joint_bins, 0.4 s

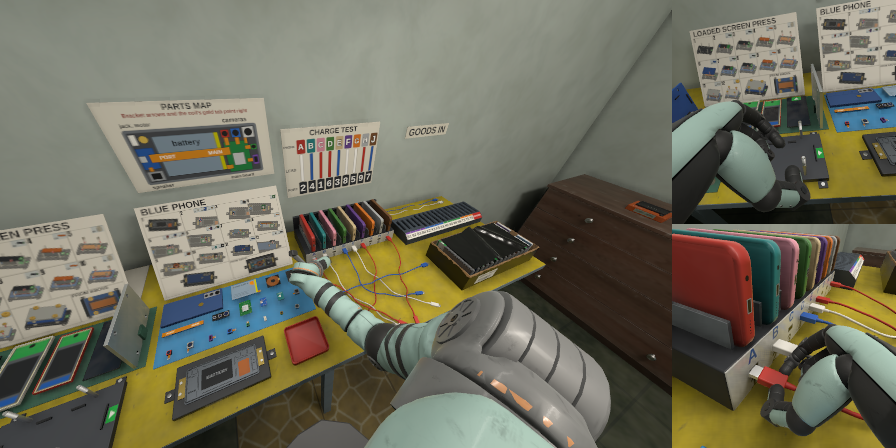R joints 21 13 0 72 -14 -83 153, 541 -419 816, 64 -17 -75, -23 -97 2, 6, tips 15 26 90, 16 50 92, 5 38 52. L joints -8 58 9 129 89 -68 59, 374 290 1014, 2 -57 -82, -100 -4 0, 14, tips 14 -21 90, 14 -58 92, 5 -36 62. Torso joints 318. Base. Head -43 36. Camera 85 -58 1461, 56 -55 -61, -68 -73 4

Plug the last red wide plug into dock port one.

135 123 135 121 128 116 130 0 128 129 127 128 127 127 128 128 129 128 128 128 128 128 128 128 44 128 128 128 128 128 128 128 128 128 128 128 128 128 128 128
